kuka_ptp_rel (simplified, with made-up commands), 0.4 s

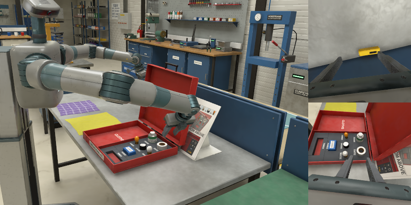R joints 93 45 -114 76 -38 64 -92, 653 -223 973, -15 64 -76, 97 23 0, 47. L joints 82 71 -89 89 -104 66 -144, 652 587 964, 32 8 -94, -27 96 -1, 128. Torso joints 763. Base. Camera 377 -1386 1513, 16 94 -31, 99 -16 2

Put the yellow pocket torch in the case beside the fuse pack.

R: PTP_REL {A1 0.06, A2 0.08, A3 -0.02, A4 0.17, A5 -0.04, A6 -0.07, A7 0.06}
L: PTP_REL {A1 -4.92, A2 -4.54, A3 0.65, A4 -14.24, A5 2.91, A6 -7.23, A7 -8.74}
